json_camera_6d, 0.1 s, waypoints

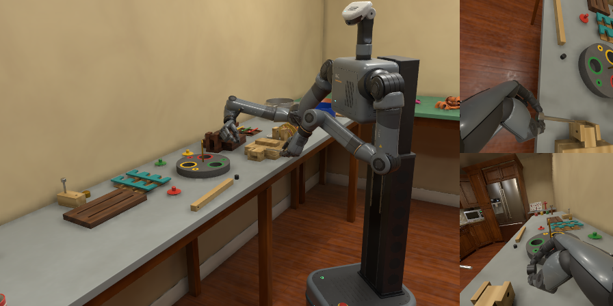R 27 -60 2175, 47 80 -38, -72 9 -68, 6, tips 16 31 124, 25 61 125, 6 45 67, -13 42 59. L 244 -8 1997, -39 27 88, 22 -90 37, 6, tips 17 -30 123, 25 -60 124, 6 -45 64, -14 -42 57. Base. Camera 712, -4 -95 -31
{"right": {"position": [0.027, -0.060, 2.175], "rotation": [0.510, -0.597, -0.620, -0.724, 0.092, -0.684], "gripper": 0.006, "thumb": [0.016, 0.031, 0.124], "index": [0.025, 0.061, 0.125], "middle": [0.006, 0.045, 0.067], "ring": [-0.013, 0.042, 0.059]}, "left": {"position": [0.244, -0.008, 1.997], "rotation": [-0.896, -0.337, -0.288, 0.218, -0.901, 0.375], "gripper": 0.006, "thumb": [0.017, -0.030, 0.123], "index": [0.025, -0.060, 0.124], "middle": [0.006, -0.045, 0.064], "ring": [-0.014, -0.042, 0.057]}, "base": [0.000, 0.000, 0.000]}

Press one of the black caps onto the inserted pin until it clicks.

{"right": {"position": [0.027, -0.060, 2.175], "rotation": [0.519, -0.591, -0.618, -0.718, 0.092, -0.690], "gripper": 0.000, "thumb": [0.017, 0.037, 0.122], "index": [0.024, 0.055, 0.123], "middle": [0.006, 0.045, 0.067], "ring": [-0.014, 0.042, 0.058]}, "left": {"position": [0.252, -0.013, 2.028], "rotation": [-0.881, -0.324, -0.344, 0.209, -0.921, 0.330], "gripper": 0.000, "thumb": [0.019, -0.041, 0.120], "index": [0.024, -0.051, 0.121], "middle": [0.006, -0.045, 0.064], "ring": [-0.013, -0.042, 0.058]}, "base": [0.000, 0.000, 0.000]}
